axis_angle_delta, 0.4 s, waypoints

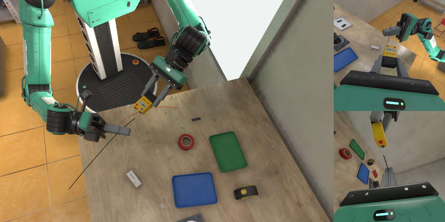R 677 -257 219, 72 69 8, 5 -17 98, 0. L 629 -138 236, 15 -77 -63, -98 -19 0, 39. Camera 942 -352 854, -35 33 -88, 58 81 7

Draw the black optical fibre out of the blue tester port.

right position: 0.2 -1.5 -0.1; rotation: -0.32 -0.19 -0.93 0.1
left position: 0.0 0.0 0.0; rotation: -0.97 -0.25 0.03 0.1; gripper: 2.9
